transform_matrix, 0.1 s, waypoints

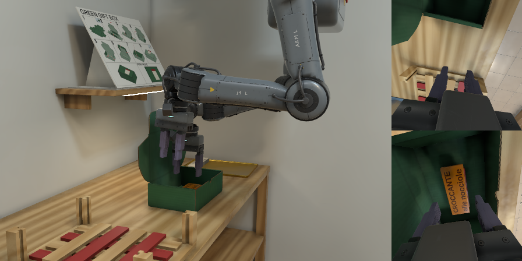R 362 8 893, 0 1 -100, -100 0 0, 69. L 322 214 996, 8 5 -100, -100 -1 -8, 34. Base. Camera -170 1205 1241, 38 -91 -16, -92 -39 1
right matrix: -0.002 -1.000 0.003 0.362 -1.000 0.002 0.005 0.008 -0.005 -0.003 -1.000 0.893; gripper: 0.069
left matrix: 0.019 -0.996 0.082 0.322 -0.998 -0.015 0.054 0.214 -0.053 -0.083 -0.995 0.996; gripper: 0.034
base: 0.000 0.000 0.000

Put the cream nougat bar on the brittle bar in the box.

right matrix: -0.002 -1.000 0.001 0.362 -1.000 0.002 0.003 -0.068 -0.003 -0.001 -1.000 0.923
left matrix: 0.025 -0.996 0.083 0.321 -0.998 -0.020 0.056 0.213 -0.054 -0.084 -0.995 0.997
